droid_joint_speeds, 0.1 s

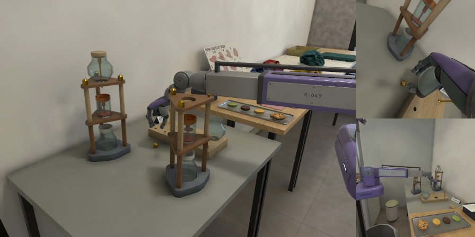R joints 8 86 163 6 -50 -10, 797 -74 116, 0 1 -100, 100 -1 0, 29, tips 15 26 122, 24 70 123, 6 70 123, -8 31 78, -18 32 70. Torso joints 602. Base. Camera 355 849 587, 32 -86 -40, -93 -36 2

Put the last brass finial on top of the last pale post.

[-0.05, -0.23, 0.046, -0.42, 0.24, 0.69, 0.69, 0.000, 0.000, 0.000, 0.000, 0.000, 0.000, 0.000, 0.000, 0.000, 0.000, 0.000, 0.000, 0.000, 0.000, 0.000, 0.000, 0.000, 0.000, 0.00]
